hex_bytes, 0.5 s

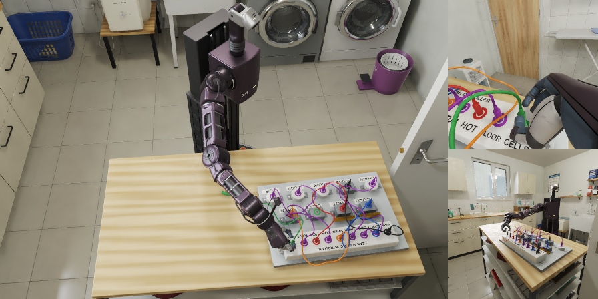R 208 1336 618, 70 71 10, 15 -1 -99, 8, tips 14 24 91, 15 54 92, 5 36 62, -9 34 54, -18 33 50. Base. Camera 1427, -2 79 61, 100 3 0

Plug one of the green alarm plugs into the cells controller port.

8127F77FE800800800FD58008438018047BD7FE800800800800800800800800800800800800
